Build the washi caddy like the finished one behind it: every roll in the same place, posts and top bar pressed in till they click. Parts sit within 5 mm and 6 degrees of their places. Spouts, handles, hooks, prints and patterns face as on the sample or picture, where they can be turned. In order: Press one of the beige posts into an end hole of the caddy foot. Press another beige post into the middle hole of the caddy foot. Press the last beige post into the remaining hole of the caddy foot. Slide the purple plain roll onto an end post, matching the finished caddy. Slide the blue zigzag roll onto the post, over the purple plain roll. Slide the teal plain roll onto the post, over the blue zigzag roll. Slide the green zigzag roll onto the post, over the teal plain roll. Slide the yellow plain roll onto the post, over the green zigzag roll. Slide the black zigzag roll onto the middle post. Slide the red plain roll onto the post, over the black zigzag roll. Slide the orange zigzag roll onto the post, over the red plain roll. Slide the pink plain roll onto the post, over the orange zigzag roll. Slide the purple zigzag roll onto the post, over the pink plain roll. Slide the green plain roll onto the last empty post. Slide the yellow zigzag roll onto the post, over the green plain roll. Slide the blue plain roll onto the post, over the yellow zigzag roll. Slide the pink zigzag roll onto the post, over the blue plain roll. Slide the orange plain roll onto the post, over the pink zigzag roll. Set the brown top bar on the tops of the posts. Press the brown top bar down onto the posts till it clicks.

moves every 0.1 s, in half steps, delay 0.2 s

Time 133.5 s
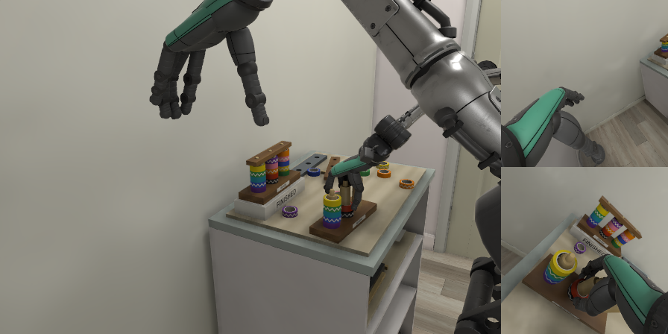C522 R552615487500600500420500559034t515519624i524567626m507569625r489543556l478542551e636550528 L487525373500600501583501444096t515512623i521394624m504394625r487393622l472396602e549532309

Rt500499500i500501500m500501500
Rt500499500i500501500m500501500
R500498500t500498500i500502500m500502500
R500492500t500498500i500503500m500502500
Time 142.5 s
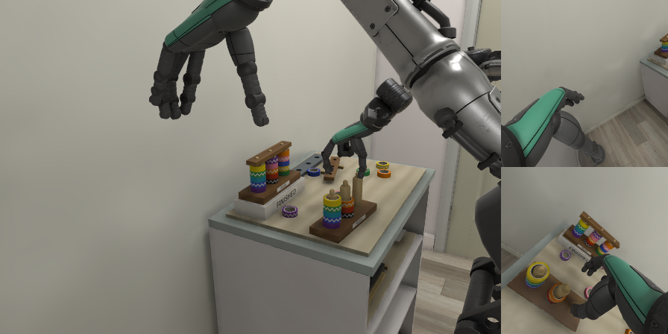C522 R554595496500600500418501557068t515506624i524588625m506588625r490540564l479540558e643542531 L487526372500600501583501444096t515512623i521394624m504394625r487393622l472396602e549532309

R511532588500496500500
R510558573500496500500
R506580550500496500500
R503586527500496500500
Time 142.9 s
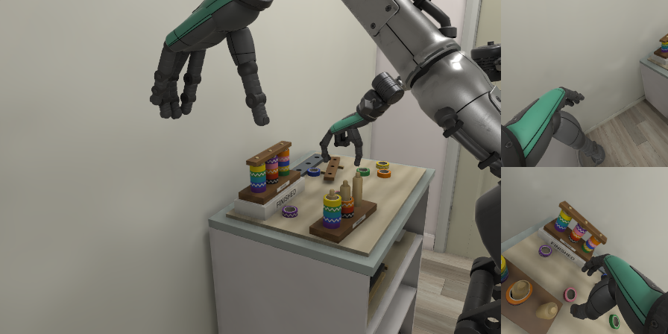C522 R557598516500600500416501554068t515505624i524588625m506588625r490540566l479539560e656539532 L487525373500600501583501444096t515512623i521394624m504394625r487393622l472396602e549532309

R500574510e492516498
R500552502
R500524500
hold
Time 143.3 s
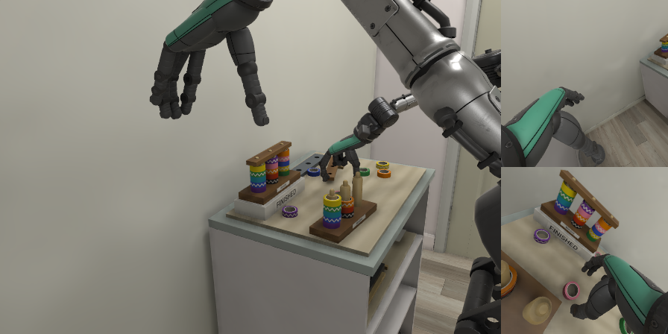C522 R557615521501600499414501552068t515505624i524588625m506588625r490540566l479539560e658543531 L487525373500600501583501444096t515512623i521394624m504394625r487393622l472396602e549532309

hold
hold
R500508498t500506500i500494500m500495500
R498518498
